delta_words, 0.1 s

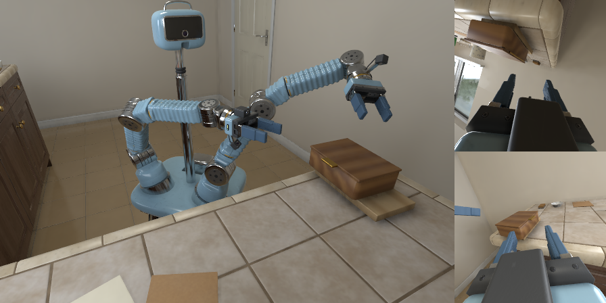R 110 304 650, 74 0 -67, -67 -2 -74, 60. L 399 272 692, -1 40 -92, 99 13 4, 60. Camera 1320, -1 48 87, 100 1 0

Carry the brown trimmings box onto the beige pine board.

R left 1 away 1 tipaway 0 L up 5 away 4 tipaway 0
